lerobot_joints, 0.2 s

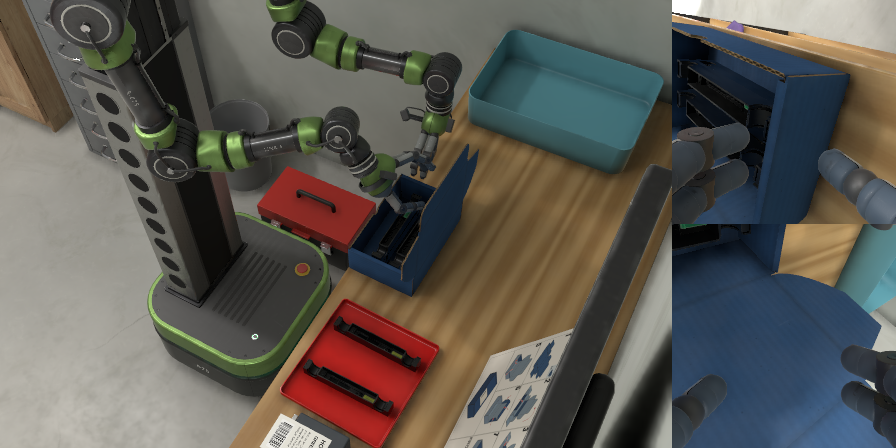R joints -30 3 101 -23 -73 -45, 578 49 206, 61 56 -56, -23 80 56, 65, tips 0 -42 146, 12 41 147, -12 41 147. L joints 9 8 83 5 -91 -92, 518 178 89, 8 -70 -71, -8 70 -71, 39, tips 0 29 145, 12 -28 146, -12 -28 147. Torso joints 759. Base. Camera 1010 -932 1522, -33 49 -80, 86 50 -5
{"right_j1.pos": -30.2, "right_j2.pos": 2.8, "right_j3.pos": 100.7, "right_j4.pos": -23.3, "right_j5.pos": -73.0, "right_j6.pos": -45.2, "right_grip.pos": 52, "right_thumb_x.pos": 0.0, "right_thumb_y.pos": -41.9, "right_thumb_z.pos": 145.8, "right_index_x.pos": 11.5, "right_index_y.pos": 40.5, "right_index_z.pos": 146.7, "right_middle_x.pos": -11.5, "right_middle_y.pos": 40.5, "right_middle_z.pos": 146.9, "left_j1.pos": 8.6, "left_j2.pos": 7.6, "left_j3.pos": 82.6, "left_j4.pos": 5.0, "left_j5.pos": -90.6, "left_j6.pos": -92.1, "left_grip.pos": 31, "left_thumb_x.pos": 0.0, "left_thumb_y.pos": 28.5, "left_thumb_z.pos": 145.1, "left_index_x.pos": 11.5, "left_index_y.pos": -28.0, "left_index_z.pos": 146.5, "left_middle_x.pos": -11.5, "left_middle_y.pos": -27.6, "left_middle_z.pos": 146.6, "t1.pos": 759.5, "forward.pos": 0.0, "left.pos": 0.0, "turn_left.pos": 0.0}

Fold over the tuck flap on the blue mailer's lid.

{"right_j1.pos": -31.9, "right_j2.pos": 2.1, "right_j3.pos": 103.8, "right_j4.pos": -20.1, "right_j5.pos": -75.0, "right_j6.pos": -19.4, "right_grip.pos": 63, "right_thumb_x.pos": 0.0, "right_thumb_y.pos": -48.2, "right_thumb_z.pos": 145.8, "right_index_x.pos": 11.5, "right_index_y.pos": 47.3, "right_index_z.pos": 146.7, "right_middle_x.pos": -11.5, "right_middle_y.pos": 47.3, "right_middle_z.pos": 146.8, "left_j1.pos": 8.5, "left_j2.pos": 7.4, "left_j3.pos": 82.8, "left_j4.pos": 4.9, "left_j5.pos": -90.3, "left_j6.pos": -92.1, "left_grip.pos": 31, "left_thumb_x.pos": 0.0, "left_thumb_y.pos": 28.6, "left_thumb_z.pos": 145.0, "left_index_x.pos": 11.5, "left_index_y.pos": -27.4, "left_index_z.pos": 146.4, "left_middle_x.pos": -11.5, "left_middle_y.pos": -28.1, "left_middle_z.pos": 146.5, "t1.pos": 759.5, "forward.pos": 0.0, "left.pos": 0.1, "turn_left.pos": 0.0}
